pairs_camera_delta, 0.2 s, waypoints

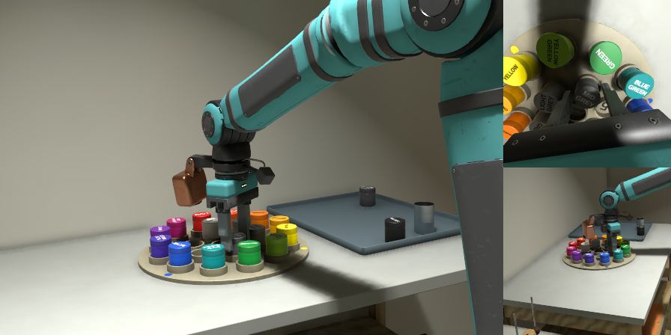R -30 137 1082, 5 98 17, -51 17 -85, 52. Camera 362, -5 -98 -17

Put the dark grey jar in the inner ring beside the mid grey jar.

position x=+2 y=-35 z=-1 rotation rx=-0.1 ry=+0.0 rz=+0.0
